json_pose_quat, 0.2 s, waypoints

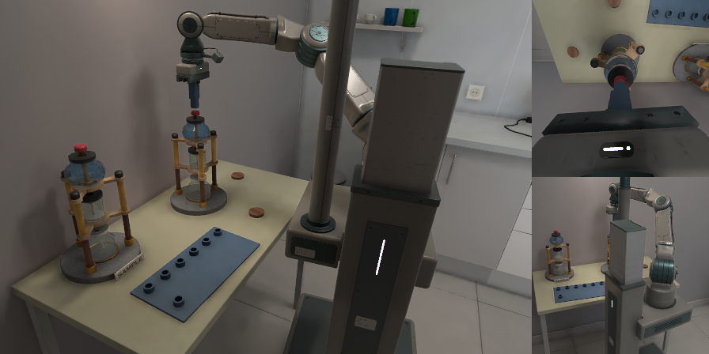R 117 585 341, 0 0 -100, -100 6 0, 0. Base. Camera -848 70 622, 86 25 -44, 30 -95 4
{"arm": {"position": [0.117, 0.585, 0.341], "rotation": [0.001, 0.685, -0.729, -0.001], "gripper": 0.000}, "base": [0.000, 0.000, 0.000]}

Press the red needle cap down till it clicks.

{"arm": {"position": [0.117, 0.584, 0.354], "gripper": 0.040}}
